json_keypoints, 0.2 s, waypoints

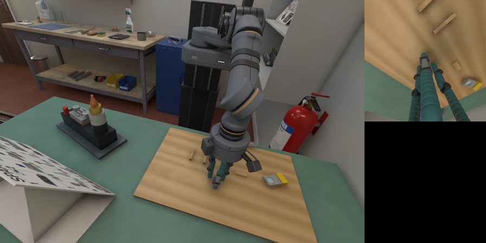R 646 179 33, 0 0 -100, -100 -4 0, 32. Base. Camera 1008 124 507, -78 -16 -60, -26 96 8
{"arm": {"points": [646.1, 178.7, 152.9, 671.5, 180.3, 32.8, 619.8, 178.3, 33.0]}, "base": [0.0, 0.0, 0.000]}

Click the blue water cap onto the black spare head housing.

{"arm": {"points": [645.0, 178.5, 152.7, 660.3, 180.1, 32.8, 630.5, 178.9, 32.6]}, "base": [0.0, -0.2, 0.000]}
